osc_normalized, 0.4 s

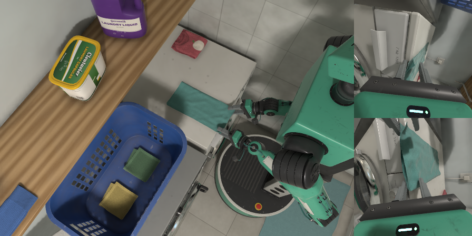R 349 -68 8, 80 29 -52, 54 3 84, 33. L 348 69 13, 92 -11 -37, 37 -1 93, 33. Base. Camera 293 577 1403, 19 -31 -93, -87 -49 -2

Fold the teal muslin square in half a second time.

[-0.008, -0.002, 0.011, 0.000, 0.000, 0.000, 0.46, -0.011, 0.002, 0.017, 0.000, 0.000, 0.000, 0.40, 0.000, 0.000, 0.000]
